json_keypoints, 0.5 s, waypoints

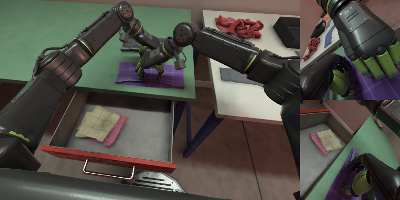R 504 58 851, 6 2 -100, -7 100 2, 49, tips 15 15 125, 21 79 125, 4 78 125, -13 79 122, -28 81 109. L 605 67 849, 0 0 -100, -7 100 0, 48, tips 15 -15 125, 21 -78 125, 4 -78 125, -13 -79 121, -28 -80 109. Base. Head 7 56. Camera 95 9 1295, 56 7 -83, 12 -99 0
{"right": {"points": [496.7, 55.0, 970.9, 506.7, 23.5, 850.5, 501.7, 92.0, 851.8], "thumb": [14.6, 14.9, 124.6], "index": [21.4, 78.9, 125.2], "middle": [3.6, 78.3, 125.5], "ring": [-12.7, 78.6, 121.6], "little": [-27.7, 81.0, 109.1]}, "left": {"points": [605.7, 66.4, 968.8, 602.7, 100.3, 848.9, 607.6, 32.8, 848.8], "thumb": [15.0, -15.3, 124.6], "index": [20.9, -78.0, 125.3], "middle": [3.7, -78.1, 125.3], "ring": [-12.6, -78.6, 121.4], "little": [-27.8, -80.3, 109.1]}, "base": [0.0, 0.0, 0.000], "head": [0.122, 0.971]}

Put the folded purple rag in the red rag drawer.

{"right": {"points": [491.9, 54.4, 959.4, 501.8, 23.0, 839.0, 496.8, 91.3, 840.3], "thumb": [14.8, 15.0, 124.7], "index": [21.4, 78.8, 125.2], "ring": [-12.5, 79.4, 121.4], "little": [-27.7, 81.2, 109.1]}, "left": {"points": [601.0, 67.1, 957.1, 598.1, 101.1, 837.1, 603.0, 33.3, 837.0], "thumb": [15.2, -15.1, 124.7], "index": [20.9, -78.2, 125.4], "middle": [3.7, -78.2, 125.3], "ring": [-12.6, -78.8, 121.4], "little": [-27.7, -80.5, 109.1]}, "base": [0.0, 0.8, 0.000]}
